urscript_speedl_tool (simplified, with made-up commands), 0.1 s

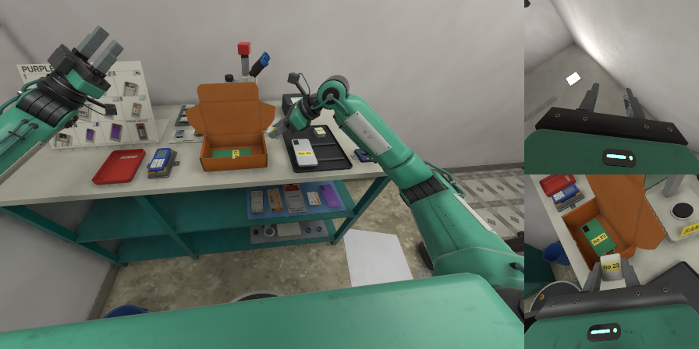R 43 339 505, -67 70 22, 31 0 95, 37. L -347 91 488, 68 -52 51, -72 -34 61, 47. Base. Camera 464, 0 74 67, 100 0 0

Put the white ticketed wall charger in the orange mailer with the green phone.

right: speedl(in_tool([0.103, -0.039, 0.106, 0.43, -0.01, -0.43]), a=5)
right: rq_move(191)
left: speedl(in_tool([0.123, -0.079, 0.007, 0.83, 0.16, 1.20]), a=5)
left: rq_move(146)
set_base([0.000, 0.000, 0.00])
